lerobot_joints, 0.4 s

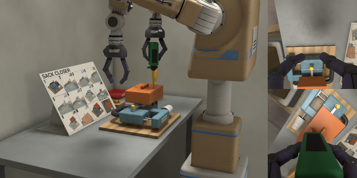R joints 125 6 -107 110 -66 26 159, 327 -84 300, 4 1 -100, 82 57 3, 34, tips 0 -24 144, 0 27 146. L joints 115 22 -115 105 -70 18 -9, 383 195 241, 0 0 -100, 100 0 0, 27, tips 0 22 146, 0 -22 146. Torso joints 597. Base. Camera -221 1372 512, 40 -89 -23, -91 -41 0
{"right_j1.pos": 125.0, "right_j2.pos": 6.5, "right_j3.pos": -106.6, "right_j4.pos": 109.6, "right_j5.pos": -66.4, "right_j6.pos": 26.1, "right_j7.pos": 159.0, "right_grip.pos": 27, "right_thumb_x.pos": 0.0, "right_thumb_y.pos": -23.9, "right_thumb_z.pos": 144.2, "right_index_x.pos": 0.0, "right_index_y.pos": 26.7, "right_index_z.pos": 145.8, "left_j1.pos": 115.0, "left_j2.pos": 22.2, "left_j3.pos": -114.9, "left_j4.pos": 104.6, "left_j5.pos": -69.6, "left_j6.pos": 18.3, "left_j7.pos": -9.3, "left_grip.pos": 22, "left_thumb_x.pos": 0.0, "left_thumb_y.pos": 22.1, "left_thumb_z.pos": 145.9, "left_index_x.pos": 0.0, "left_index_y.pos": -21.7, "left_index_z.pos": 146.3, "t1.pos": 597.2, "forward.pos": 0.0, "left.pos": 0.0, "turn_left.pos": 0.0}

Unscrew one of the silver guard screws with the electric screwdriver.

{"right_j1.pos": 124.2, "right_j2.pos": 6.4, "right_j3.pos": -107.1, "right_j4.pos": 109.9, "right_j5.pos": -66.1, "right_j6.pos": 25.1, "right_j7.pos": 159.1, "right_grip.pos": 15, "right_thumb_x.pos": 0.0, "right_thumb_y.pos": 17.4, "right_thumb_z.pos": 120.7, "right_index_x.pos": 0.0, "right_index_y.pos": -31.6, "right_index_z.pos": 104.7, "left_j1.pos": 115.1, "left_j2.pos": 22.2, "left_j3.pos": -114.9, "left_j4.pos": 104.5, "left_j5.pos": -69.6, "left_j6.pos": 18.4, "left_j7.pos": -9.4, "left_grip.pos": 22, "left_thumb_x.pos": 0.0, "left_thumb_y.pos": 22.3, "left_thumb_z.pos": 146.0, "left_index_x.pos": 0.0, "left_index_y.pos": -22.1, "left_index_z.pos": 146.4, "t1.pos": 596.7, "forward.pos": 0.0, "left.pos": 0.0, "turn_left.pos": 0.0}
